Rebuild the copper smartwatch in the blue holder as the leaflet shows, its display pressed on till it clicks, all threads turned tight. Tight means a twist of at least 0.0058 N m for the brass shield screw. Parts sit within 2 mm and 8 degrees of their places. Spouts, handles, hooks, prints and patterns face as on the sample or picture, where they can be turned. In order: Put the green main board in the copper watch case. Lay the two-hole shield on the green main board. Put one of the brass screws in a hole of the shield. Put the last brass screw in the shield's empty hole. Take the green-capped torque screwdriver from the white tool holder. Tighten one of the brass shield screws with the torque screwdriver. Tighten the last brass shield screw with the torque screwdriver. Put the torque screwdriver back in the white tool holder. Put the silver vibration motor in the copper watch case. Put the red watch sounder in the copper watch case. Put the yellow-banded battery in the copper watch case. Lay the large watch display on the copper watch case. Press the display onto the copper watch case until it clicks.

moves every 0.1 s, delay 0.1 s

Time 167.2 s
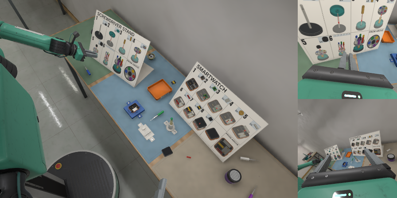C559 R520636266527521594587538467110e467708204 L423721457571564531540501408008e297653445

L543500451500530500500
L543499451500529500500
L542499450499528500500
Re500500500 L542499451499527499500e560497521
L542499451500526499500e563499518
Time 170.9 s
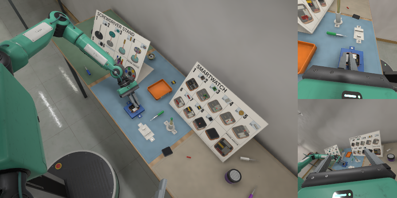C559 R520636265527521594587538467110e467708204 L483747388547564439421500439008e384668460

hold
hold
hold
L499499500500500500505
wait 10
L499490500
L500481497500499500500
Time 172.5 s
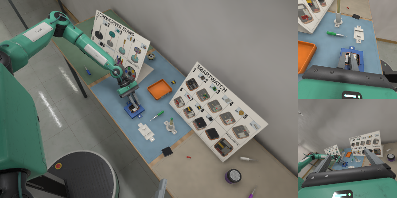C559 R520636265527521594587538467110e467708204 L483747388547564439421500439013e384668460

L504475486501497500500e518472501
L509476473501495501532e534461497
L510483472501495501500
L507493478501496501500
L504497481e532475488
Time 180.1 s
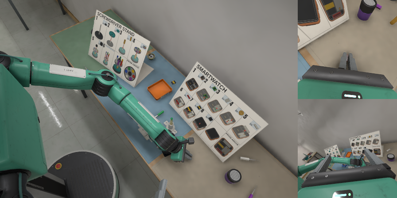C559 R520636265527521594587538467110e467708204 L550753318563576485477500403007e446687384

hold
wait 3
L499499500500500500508
hold
hold
hold
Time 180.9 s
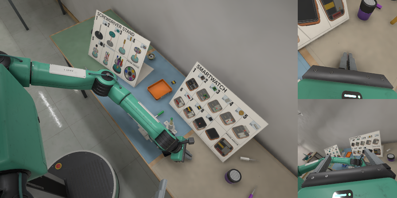C559 R520636265527521594587538467110e467708204 L550753318562577485477500403005e447687384

hold
hold
hold
hold
L498490501
L498479502
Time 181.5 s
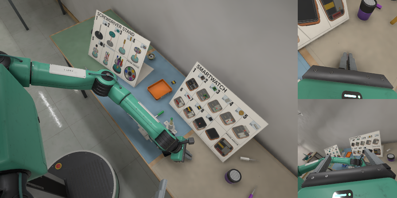C559 R520636265527521594587538467110e467708204 L550753318562577485477500403006e447687384

L494467505499503500500e504483518
L487463510500505500500
L473469523500508500500
L459480534500510500500
L452489541499511500500
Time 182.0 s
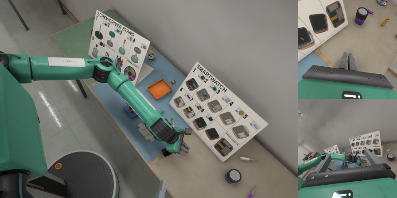C559 R520636265527521594587538467110e467708204 L543738325561577480469500405006e446680398

L450493542500512500500e469491561
L450496541500514500500e466488557
L450498540500514500500e463485554
L449499541500515500500
L450500542500515501500
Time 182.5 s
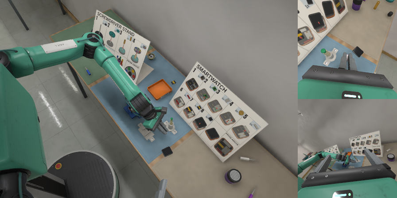C559 R520636265527521594587538467110e467708204 L517735346556576467448501415006e428675430

L450501542500514501500
L450501541500513500500
L449502541500513500500e454478535
L450503541500512500500e455479529
L454505538500510500500e456483524
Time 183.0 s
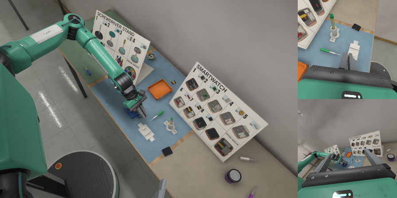C559 R520636265527521594587538467110e467708204 L491736368546577455429501430006e405666452

L459508534500508501500
L470512525500506501500
L479516517500504500500
L488518509
L496514503
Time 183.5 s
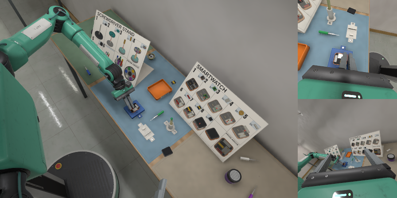C559 R520636265527521594587538467110e467708204 L475742382540577450421500438006e386661460

L499508500
hold
hold
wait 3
L500499499
hold
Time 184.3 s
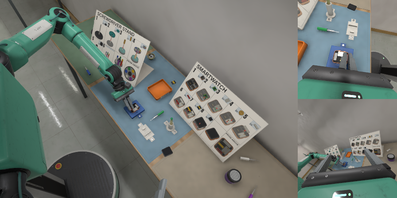C559 R520636265527521594587538467110e467708204 L475745382540577450421500438006e386663460

hold
hold
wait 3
L499502500
L499504501
L499505500
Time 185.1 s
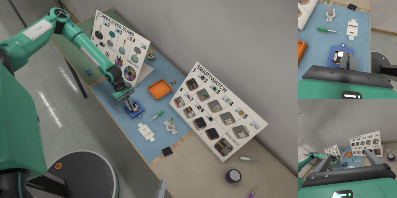C559 R520636265527521594587538467110e467708204 L475746382540577450421500438006e386663460

L499504500
hold
hold
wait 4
L499499499500500500510
L499499500500500500506
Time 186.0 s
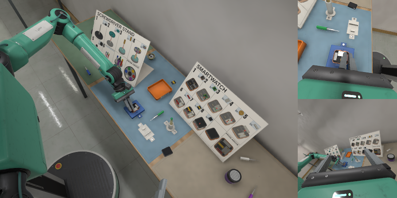C559 R520636265527521594587538467110e467708204 L475747382540577450421500438006e386664460

hold
L499499500
hold
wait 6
L499491500
L500483501500498500500
